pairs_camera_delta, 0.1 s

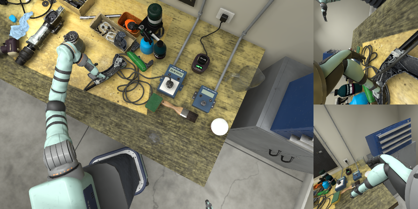R 137 373 701, -32 -80 51, 94 -35 3, 81, tips 13 -10 103, 18 89 104, 3 90 105. L -293 -179 1041, 34 -13 93, -63 -76 13, 81, tips 12 10 103, 17 -89 104, 3 -89 105. Camera 1098, 0 -17 -99

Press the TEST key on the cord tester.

R: position x=+0 y=+0 z=+0 rotation rx=+0.1 ry=+0.0 rz=+0.0 | L: position x=+3 y=+0 z=+13 grip=-15 thumb thumb_x=+0 thumb_y=-12 thumb_z=+2 index index_x=+0 index_y=+10 index_z=+2 middle middle_x=+0 middle_y=+9 middle_z=+0
